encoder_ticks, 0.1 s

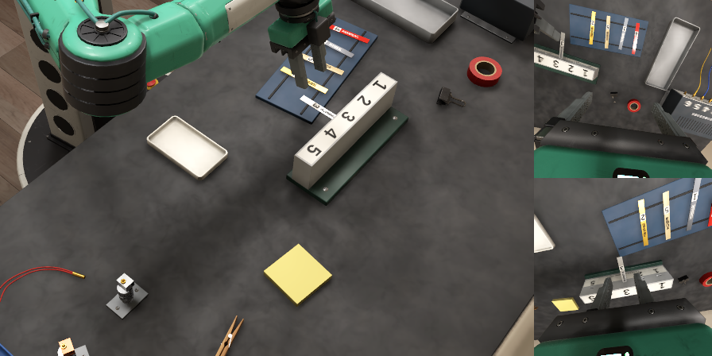R joints 98 32 -101 118 -104 79 -84, 530 -85 125, 27 0 -96, 14 99 4, 40. L joints 95 30 -81 89 94 -102 60, 628 127 247, 0 0 -100, 0 100 0, 110. Torso joints 583. Camera 904 -920 1061, -28 52 -81, 85 52 4
3162,2416,894,3391,869,2952,1094,40,3132,2385,1130,3060,3121,888,2733,110,583

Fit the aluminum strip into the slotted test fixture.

3190,2416,903,3409,904,2964,1103,40,3133,2384,1130,3058,3122,887,2732,110,582
